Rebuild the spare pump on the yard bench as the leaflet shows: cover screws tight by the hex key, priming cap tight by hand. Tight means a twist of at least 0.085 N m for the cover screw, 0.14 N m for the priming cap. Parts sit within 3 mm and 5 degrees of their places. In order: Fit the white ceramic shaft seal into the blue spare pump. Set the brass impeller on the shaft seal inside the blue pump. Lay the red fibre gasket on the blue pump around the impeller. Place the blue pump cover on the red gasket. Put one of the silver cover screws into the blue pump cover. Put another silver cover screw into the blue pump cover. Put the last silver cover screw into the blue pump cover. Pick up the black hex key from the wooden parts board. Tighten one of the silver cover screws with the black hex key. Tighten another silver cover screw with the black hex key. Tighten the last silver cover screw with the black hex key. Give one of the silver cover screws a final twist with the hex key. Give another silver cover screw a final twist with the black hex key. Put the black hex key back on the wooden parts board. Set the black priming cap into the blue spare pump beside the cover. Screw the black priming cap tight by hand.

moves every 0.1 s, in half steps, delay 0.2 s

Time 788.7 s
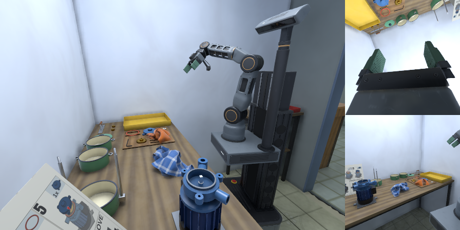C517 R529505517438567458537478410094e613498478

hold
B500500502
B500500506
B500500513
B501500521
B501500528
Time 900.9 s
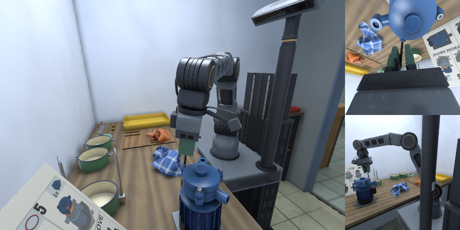C517 R509553342490599506476504403011e555504413

hold
R500500500499500498497
hold
hold
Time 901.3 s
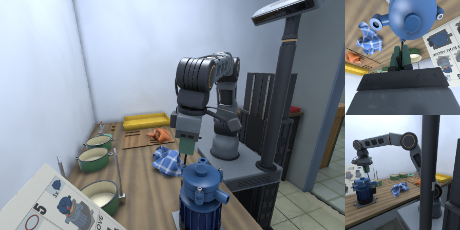C517 R509553342490599506476504403005e555504413

hold
R497500502494510490500
R492500507486526480500
R494500506489550486500
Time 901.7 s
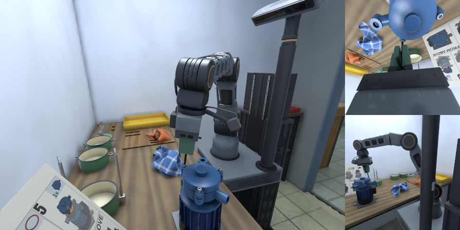C517 R509553342493600504474502404005e555504413

R499500503498574497500
R500500500501594502500
R501500502500606500500
R499500503500612500500
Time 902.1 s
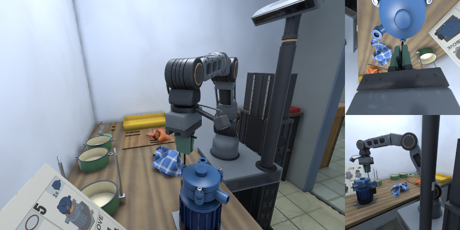C517 R508553343499600500430499429005e554504414

R500500500502612499500
R501500502502612499500
R501500502500612500500
R501500502500612500500
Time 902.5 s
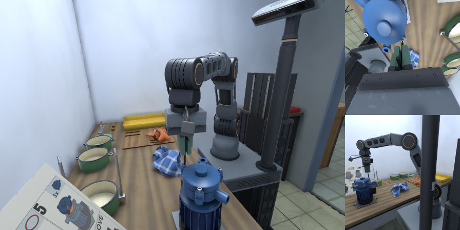C517 R508553343500600500400500504005e553504414

R501500502502612499500
R501500502502610499500
R501500502500610500500
R501500502500612500500
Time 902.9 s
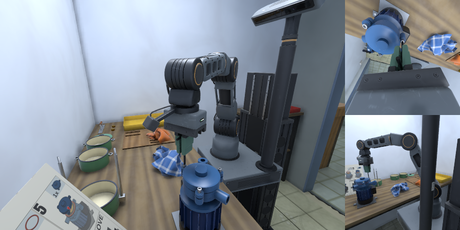C517 R508553343500600500436500577005e554504414

R501500502500612500500
R501500502502610499500
R501500502500612500500
R501500502500612500500
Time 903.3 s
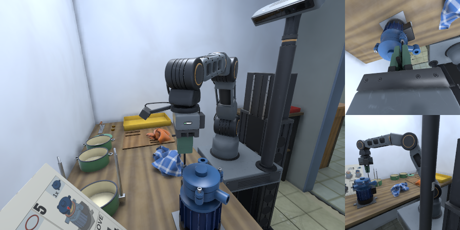C517 R508553343499600500513500599005e554504414

R501500502500612500500
R500500500500612500500
R500500500500604500500
R500494500500566500500
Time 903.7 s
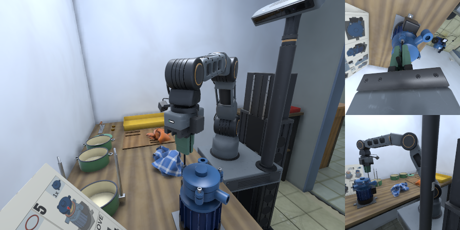C517 R508553343499600500582501557005e554504414

R500490500500516500500
R500488500500458500500
R500496500499412498500
R500500500499392498500
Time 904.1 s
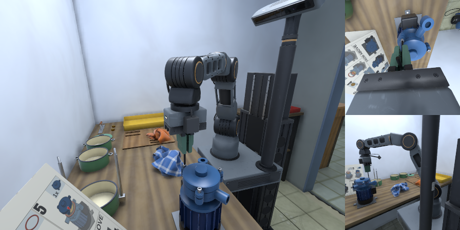C517 R508551343500600500586500552005e554504414

R500500500500388500500
R500498500500388500500
R500498500500390500500
R500500500500388500500
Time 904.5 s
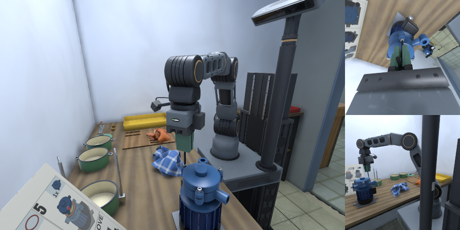C517 R508551343500600500530500596005e553504414

R500500500500388500500
R500500500500390500500
R498498501500388500500
R500498500500388500500
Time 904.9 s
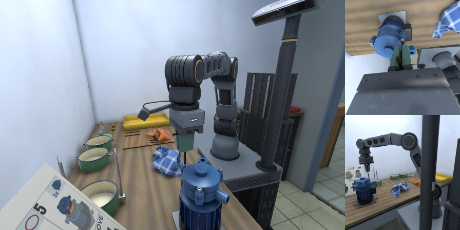C517 R508552343500600500449500586005e554504414

R500500500500388500500
R500500500500390500500
R500498500500390500500
R500498500500388500500
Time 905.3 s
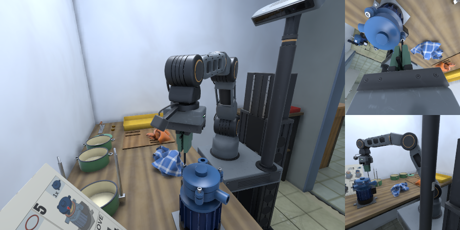C517 R508551343500600500402500521005e554504414

R500500500500388500500
R500500500500388500500
R501500502500388500500
R501500502500390500500
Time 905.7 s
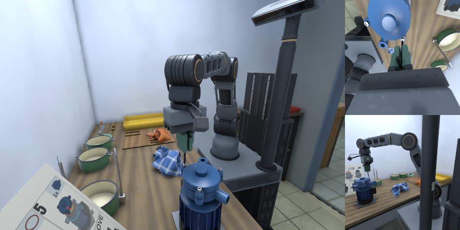C517 R508551343500600500419500441005e554504414

R500498500500394500500
R497498499500420500500
R498500501500450500500
R501500502500478500500
